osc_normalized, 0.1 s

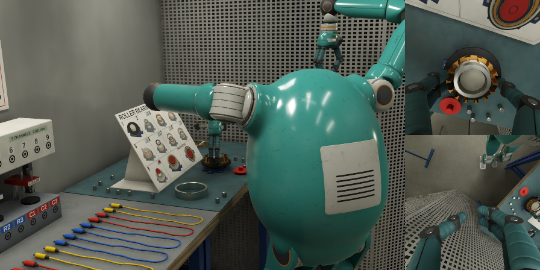R 324 -297 365, 1 -1 -100, 6 100 -1, 19, tips 0 -19 145, 12 17 146, -12 17 146. L 473 104 52, 1 0 -100, 87 -49 0, 83, tips 0 52 145, 12 -48 146, -12 -48 146. Base. Camera -1209 794 577, 91 -34 -24, -36 -93 -3

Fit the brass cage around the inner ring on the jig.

[0.000, 0.000, 0.000, 0.000, 0.000, 0.000, 0.69, 0.000, 0.000, 0.000, 0.000, 0.000, 0.000, 0.000, 0.000, 0.000, 0.000, 0.000, 0.000, 0.000, 0.000, 0.000, -0.38, 0.000, 0.009, -0.001, 0.000, -0.010, 0.000, 0.000, -0.009, 0.000, 0.000, 0.000, 0.000]
